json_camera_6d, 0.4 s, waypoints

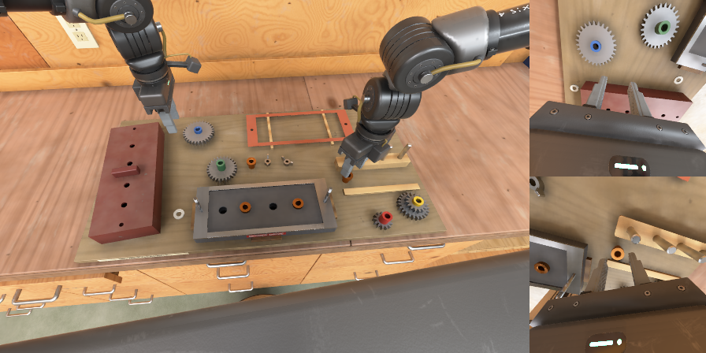R 217 -22 592, 0 55 84, 83 -47 31, 38. L -227 -136 591, 0 55 84, 11 83 -54, 38. Base. Head -9 57. Camera 564, 0 -55 -84
{"right": {"position": [0.217, -0.022, 0.592], "rotation": [-0.562, -0.693, 0.452, 0.827, -0.469, 0.309], "gripper": 0.038}, "left": {"position": [-0.227, -0.136, 0.591], "rotation": [0.994, -0.089, 0.060, 0.107, 0.833, -0.543], "gripper": 0.038}, "base": [0.000, 0.000, 0.000], "head": [-0.161, 0.991]}

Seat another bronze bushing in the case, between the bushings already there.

{"right": {"position": [0.217, -0.006, 0.618], "rotation": [-0.562, -0.695, 0.449, 0.827, -0.471, 0.307], "gripper": 0.038}, "left": {"position": [-0.227, -0.136, 0.590], "rotation": [0.994, -0.089, 0.059, 0.107, 0.833, -0.543], "gripper": 0.038}, "base": [0.000, 0.000, 0.000], "head": [-0.160, 0.990]}
